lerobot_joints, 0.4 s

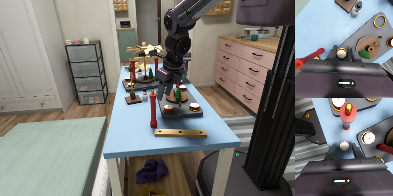R joints 82 74 -118 123 -47 -12 50, 356 -235 879, 5 25 -97, 99 -17 0, 52. L joints 89 34 -115 103 -49 -14 109, 498 73 903, 19 -20 -96, -72 -69 0, 43. Torso joints 817. Base. Camera 595 684 1193, -5 -90 -44, -100 7 -4
{"right_j1.pos": 82.2, "right_j2.pos": 74.4, "right_j3.pos": -118.0, "right_j4.pos": 122.8, "right_j5.pos": -46.9, "right_j6.pos": -12.0, "right_j7.pos": 49.5, "right_grip.pos": 47, "left_j1.pos": 88.8, "left_j2.pos": 33.6, "left_j3.pos": -114.8, "left_j4.pos": 103.3, "left_j5.pos": -49.3, "left_j6.pos": -13.6, "left_j7.pos": 109.4, "left_grip.pos": 39, "t1.pos": 817.5, "forward.pos": 0.0, "left.pos": 0.0, "turn_left.pos": 0.0}

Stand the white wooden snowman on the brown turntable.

{"right_j1.pos": 82.2, "right_j2.pos": 74.4, "right_j3.pos": -117.9, "right_j4.pos": 122.9, "right_j5.pos": -47.0, "right_j6.pos": -12.1, "right_j7.pos": 49.6, "right_grip.pos": 47, "left_j1.pos": 86.9, "left_j2.pos": 18.8, "left_j3.pos": -108.3, "left_j4.pos": 90.6, "left_j5.pos": -54.6, "left_j6.pos": -15.2, "left_j7.pos": 123.7, "left_grip.pos": 39, "t1.pos": 817.4, "forward.pos": -0.1, "left.pos": -0.1, "turn_left.pos": 0.0}
